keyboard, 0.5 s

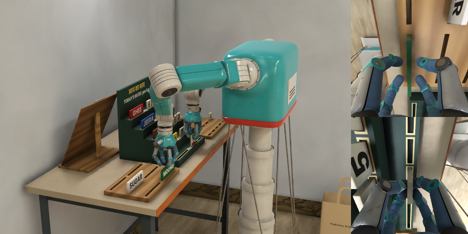R 74 764 2211, -1 100 -1, 41 -1 -91, 9, tips 0 -10 122, 12 0 123, 0 12 122, -10 0 122. L -46 760 1878, 0 100 0, -92 0 -38, 33, tips 0 23 123, 23 0 123, 0 -23 123, -24 0 123. Base. Camera 1618, 0 29 96, 100 1 0

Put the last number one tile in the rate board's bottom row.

R> d1 f13 w1 x9 middle 1 0 0
